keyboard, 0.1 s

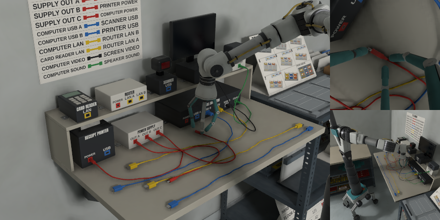R 144 744 1408, -5 100 4, 76 7 -65, 37, tips 0 -44 200, 13 8 200, -13 8 200. Base. Camera 1621, 0 42 91, 100 1 0

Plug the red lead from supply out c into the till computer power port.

> d1 f2
